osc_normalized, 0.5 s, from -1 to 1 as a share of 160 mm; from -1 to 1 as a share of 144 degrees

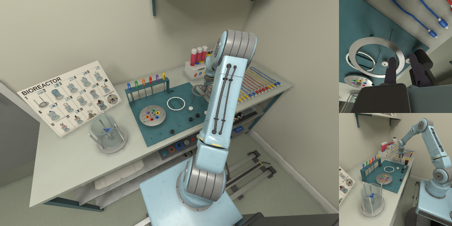R 495 -360 128, 0 0 -100, -71 -71 0, 28. Base. Camera 8 151 710, 56 -28 -78, -45 -90 0

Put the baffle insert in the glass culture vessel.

[-0.025, -0.021, -0.015, 0.000, 0.000, -0.001, 0.23, 0.000, 0.000, 0.000]
